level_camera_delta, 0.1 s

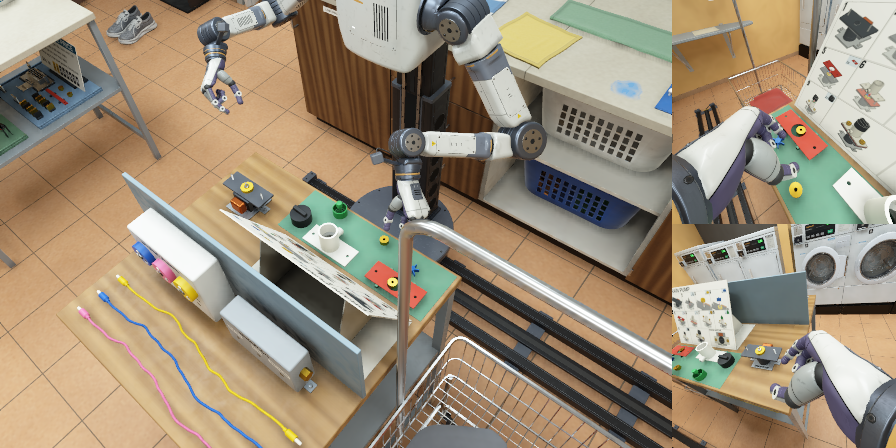R -377 958 1177, 56 67 -49, -66 -1 -75, 21, tips 15 22 124, 15 72 125, 6 43 75, -10 40 67, -21 39 60. L 56 1051 764, -43 86 -27, -55 -1 84, 27, tips 15 -18 125, 15 -76 125, 6 -44 74, -10 -40 66, -22 -39 60. Base. Camera 1146, -7 79 61, 100 8 0

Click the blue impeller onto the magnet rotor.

R500500500500500500501t500500500i500500500m500500499r500500500l500500500 L544519477500480499501t500500499m500500500r500500500l501499499
